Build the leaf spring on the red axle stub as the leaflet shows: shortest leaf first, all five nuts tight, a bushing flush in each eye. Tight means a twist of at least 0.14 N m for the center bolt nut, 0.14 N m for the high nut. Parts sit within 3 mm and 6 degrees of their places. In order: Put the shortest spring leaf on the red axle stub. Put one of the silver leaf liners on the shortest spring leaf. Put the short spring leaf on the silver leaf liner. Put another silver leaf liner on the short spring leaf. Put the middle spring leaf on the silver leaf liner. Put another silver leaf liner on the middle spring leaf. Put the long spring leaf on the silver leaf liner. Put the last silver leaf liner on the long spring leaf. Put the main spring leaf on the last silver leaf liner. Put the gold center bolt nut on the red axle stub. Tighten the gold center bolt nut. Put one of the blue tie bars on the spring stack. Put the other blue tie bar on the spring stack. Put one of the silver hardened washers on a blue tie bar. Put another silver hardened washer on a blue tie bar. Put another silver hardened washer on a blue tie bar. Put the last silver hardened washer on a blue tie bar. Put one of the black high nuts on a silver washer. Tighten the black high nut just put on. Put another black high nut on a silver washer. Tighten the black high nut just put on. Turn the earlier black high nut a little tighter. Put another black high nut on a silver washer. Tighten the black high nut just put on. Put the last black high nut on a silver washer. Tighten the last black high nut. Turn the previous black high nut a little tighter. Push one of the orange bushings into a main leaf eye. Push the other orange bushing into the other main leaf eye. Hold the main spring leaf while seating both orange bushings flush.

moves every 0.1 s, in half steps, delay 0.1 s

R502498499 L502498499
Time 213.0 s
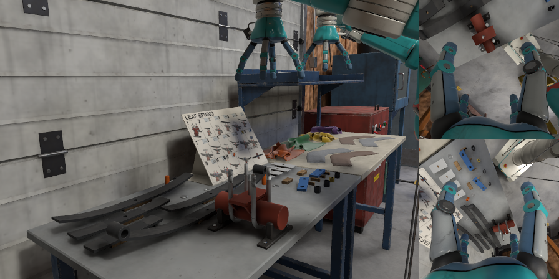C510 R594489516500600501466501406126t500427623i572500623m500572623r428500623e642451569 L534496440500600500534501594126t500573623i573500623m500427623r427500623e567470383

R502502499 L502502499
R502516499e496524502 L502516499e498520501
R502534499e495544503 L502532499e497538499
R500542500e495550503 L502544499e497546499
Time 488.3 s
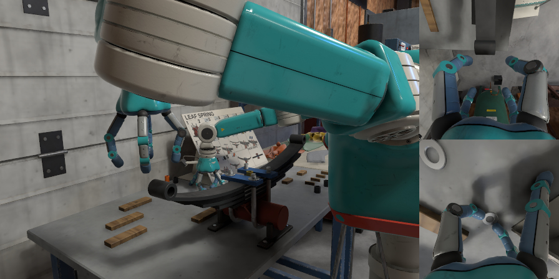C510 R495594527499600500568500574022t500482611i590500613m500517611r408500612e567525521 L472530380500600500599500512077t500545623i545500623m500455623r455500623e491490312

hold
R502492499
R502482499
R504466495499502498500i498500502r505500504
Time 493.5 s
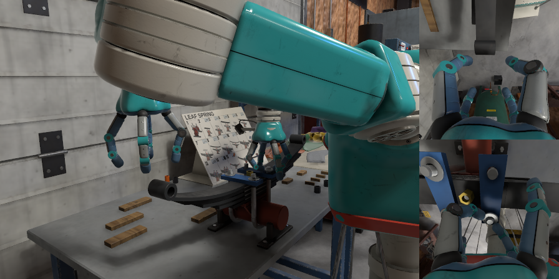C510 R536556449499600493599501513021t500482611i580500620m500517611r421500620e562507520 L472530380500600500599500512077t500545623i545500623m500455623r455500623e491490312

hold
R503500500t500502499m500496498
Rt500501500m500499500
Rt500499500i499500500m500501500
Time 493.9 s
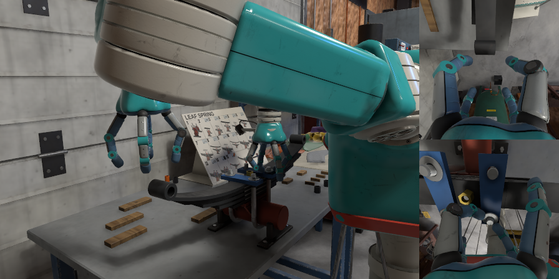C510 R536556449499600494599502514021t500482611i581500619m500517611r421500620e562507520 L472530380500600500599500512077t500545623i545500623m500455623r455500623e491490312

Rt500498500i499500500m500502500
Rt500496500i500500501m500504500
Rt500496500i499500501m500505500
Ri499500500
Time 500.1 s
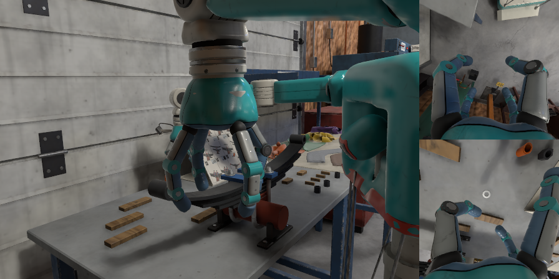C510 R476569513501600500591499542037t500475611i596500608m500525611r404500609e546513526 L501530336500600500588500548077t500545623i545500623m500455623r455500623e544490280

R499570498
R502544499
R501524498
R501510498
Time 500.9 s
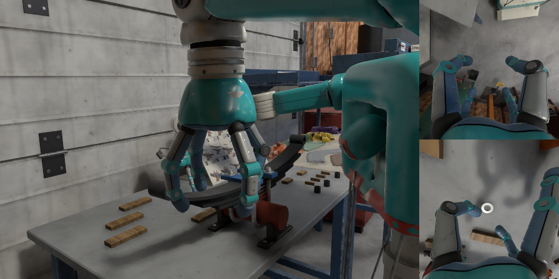C510 R475585512500600500591500542037t500475611i596500608m500525611r404500609e546520524 L501530336501600500588500548077t500545623i545500623m500455623r455500623e544490280

hold
hold
hold
R501516496
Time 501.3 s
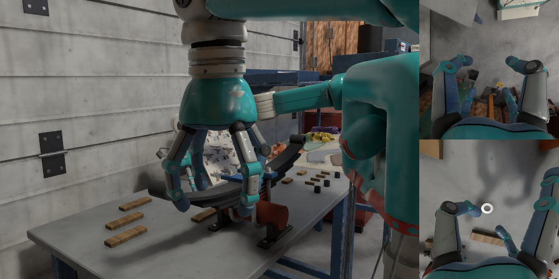C510 R475585512500600500591500542037t500475611i596500608m500525611r404500609e546520524 L501530336501600500588500548077t500545623i545500623m500455623r455500623e544490280

R500536494
R501538496
R501526498
R502512499
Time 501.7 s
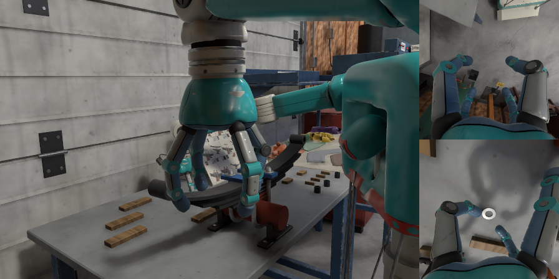C510 R475591511500600500591500542037t500475611i596500608m500525611r404500609e545523522 L501530336501600500588500548077t500545623i545500623m500455623r455500623e544490280

hold
hold
hold
hold
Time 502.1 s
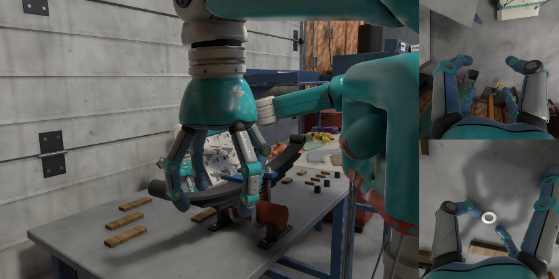C510 R475593511500600500591500542037t500475611i596500608m500525611r404500609e545524521 L501530336501600500588500548077t500545623i545500623m500455623r455500623e544490280

hold
hold
hold
R500498500
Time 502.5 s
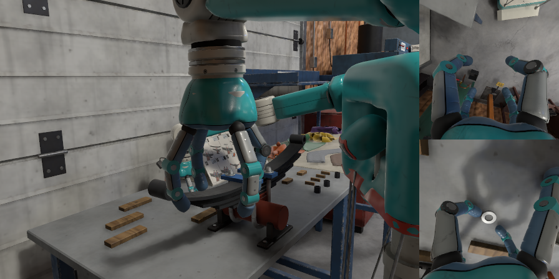C510 R475593511500600500591500542037t500475611i596500608m500525611r404500609e545524521 L501530336501600500588500548077t500545623i545500623m500455623r455500623e544490280

R500502500
R502504499
R502506499
R502506499
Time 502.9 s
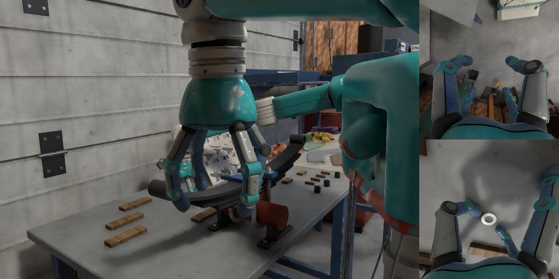C510 R475595511500600500591500542037t500475611i596500608m500525611r404500609e545525521 L501530336501600500588500548077t500545623i545500623m500455623r455500623e544490280

R502496499
Rm500501501
Rt500500501
hold
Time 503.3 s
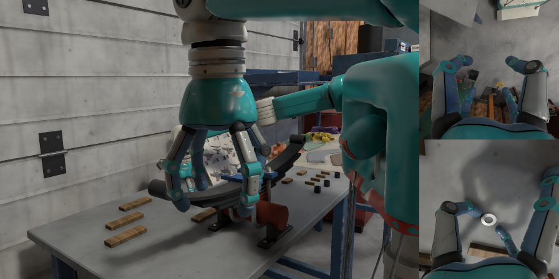C510 R475595511500600500591500542037t500475611i596500608m500525611r404500609e545525521 L501530336501600500588500548077t500545623i545500623m500455623r455500623e544490280

hold
hold
Rt500504500m500496500
Rt500505500m500495500
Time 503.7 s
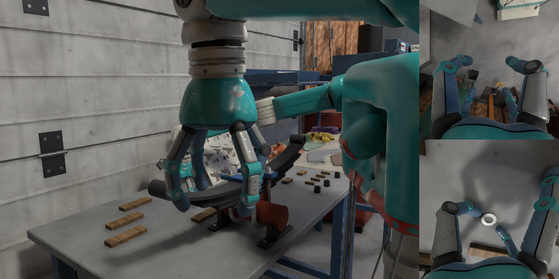C510 R475594511500600500591500542037t500475611i596500608m500525611r404500609e545525521 L501530336501600500588500548077t500545623i545500623m500455623r455500623e544490280

R502498499
Rt500503500m500495500
R502500499t500503500m500495500
Rt500503500
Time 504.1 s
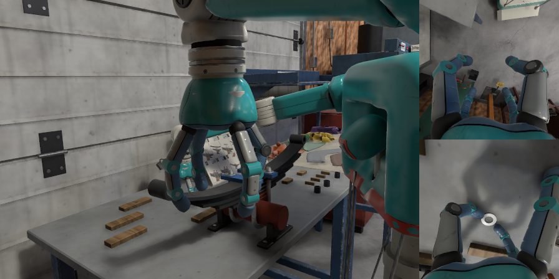C510 R475595511500600500591500542027t500480611i596500608m500520611r404500609e545525521 L501530336501600500588500548077t500545623i545500623m500455623r455500623e544490280

R502498501t500503500m500496500
Rt500499500m500499500
Rt500502498i497500503m500495497r502500502
Ri495500504r505500504
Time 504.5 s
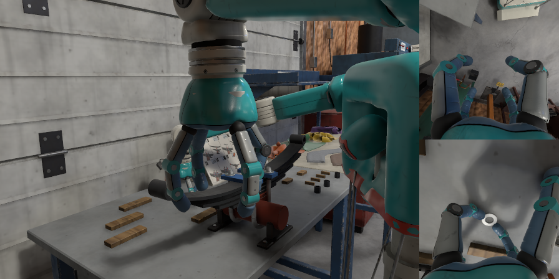C510 R475594511500600500591500542022t500482611i596500608m500518611r404500609e545525521 L501530336501600500588500548077t500545623i545500623m500455623r455500623e544490280

Rt500503498i495500504m500495497r505500505
Rt500503499i495500504m500495498r505500504
Ri495500504r505500504
Ri495500504r505500504
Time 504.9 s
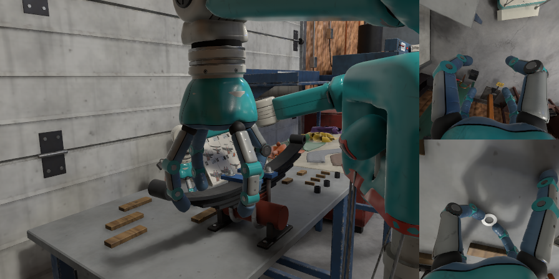C510 R475595511500600500591500542022t500482610i593500611m500517610r407500612e545525521 L501530336501600500588500548077t500545623i545500623m500455623r455500623e544490280

R500500500
Ri495500504m500495497r504500503
hold
R500496500
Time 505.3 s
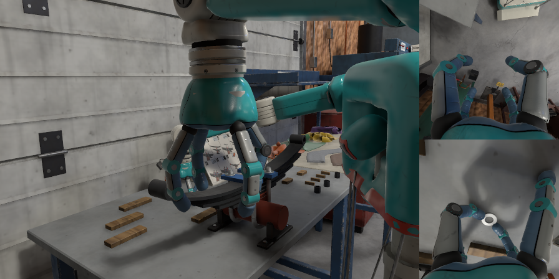C510 R475594511500600500591500542022t500482611i592500612m500517611r409500613e545525521 L501530336500600500588500548077t500545623i545500623m500455623r455500623e544490280

R502490499
R504482499
R508468491500494500500
R517452480500486500500r503500502
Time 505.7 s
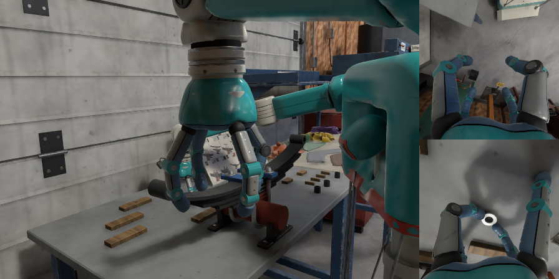C510 R475593511500600500591500542022t500482611i588500615m500517611r412500615e545524522 L501530336501600500588500548077t500545623i545500623m500455623r455500623e544490280

R538436460500472500500
R558428441500458500500
R568424432500452500500
R570422427498450501500r502500501
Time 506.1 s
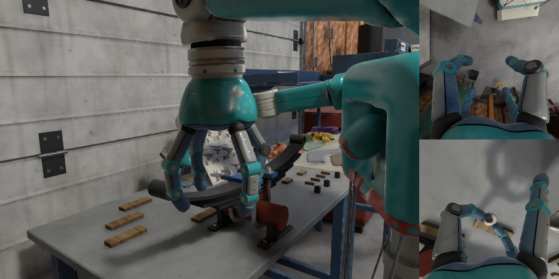C510 R485579501500600501577500564022t500482611i587500616m500517611r414500617e551515532 L501530336501600500588500548077t500545623i545500623m500455623r455500623e544490280

R568422426498448499500 L502498499
R570424425499448498500
R572426425499448498500r502500501
R574430424499448498500
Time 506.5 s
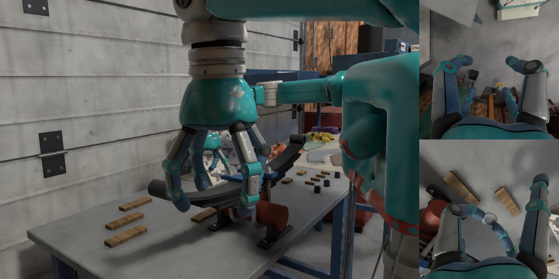C510 R498565487499600500551500586022t500482611i587500616m500517611r416500618e553509535 L501530336501600500588500548077t500545623i545500623m500455623r455500623e544490280

R573440422499450498500r503500501
R573450422500450500500
R565462431498458501500r503500501
R555472444498468499500
